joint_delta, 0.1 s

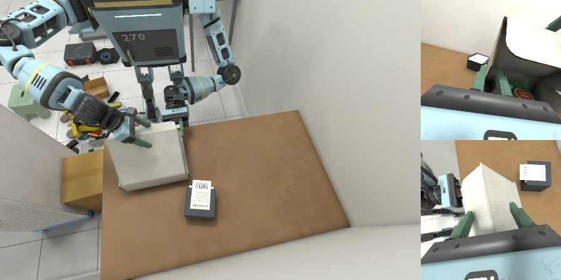R joints 125 22 -115 81 133 -47 -54, 561 -13 237, 5 57 -82, 99 5 10, 80. L joints 50 25 -72 110 -50 -78 85, 528 93 143, 100 7 0, 7 -100 2, 22. Torso joints 474. Base. Camera 918 138 901, -42 10 -90, 15 99 4

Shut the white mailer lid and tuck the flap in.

R513495507497507486510499 L468547479594491461488500 B500500500
